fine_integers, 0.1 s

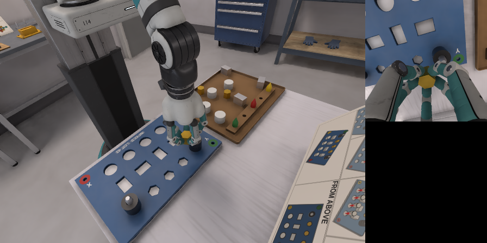R 633 -95 119, 0 0 -100, 94 34 0, 22, tips 0 -18 146, 18 -6 146, 12 15 145, -11 17 146, -19 -6 146. Camera 874 -326 513, -51 48 -71, 74 67 -8
63279,-9460,11903,18079,25652,13,2217,0,-1804,14556,1753,-550,14551,1163,1546,14534,-1082,1666,14587,-1865,-575,14600

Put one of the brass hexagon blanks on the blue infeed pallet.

63391,-14332,11050,18270,25551,6,724,0,507,13047,-1329,407,12200,-806,-965,12334,693,-1165,12192,1328,449,12176
